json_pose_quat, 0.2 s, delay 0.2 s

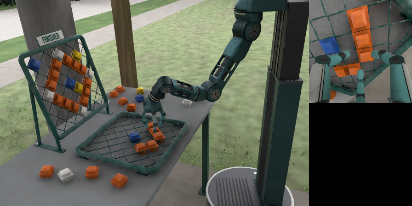R 535 213 83, 0 0 -100, -96 27 0, 62, tips 0 -39 152, 34 20 152, -34 20 152. Base. Camera 335 1429 803, 14 -89 -43, -99 -12 -7
{"arm": {"position": [0.535, 0.213, 0.083], "rotation": [0.003, -0.603, 0.798, 0.001], "gripper": 0.062, "thumb": [0.000, -0.039, 0.152], "index": [0.034, 0.020, 0.152], "middle": [-0.034, 0.020, 0.152]}, "base": [0.000, 0.000, 0.000]}

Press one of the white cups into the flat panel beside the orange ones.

{"arm": {"position": [0.483, 0.117, 0.082], "rotation": [-0.001, -0.522, 0.853, 0.000], "gripper": 0.063, "thumb": [0.000, -0.039, 0.153], "index": [0.035, 0.020, 0.152]}}
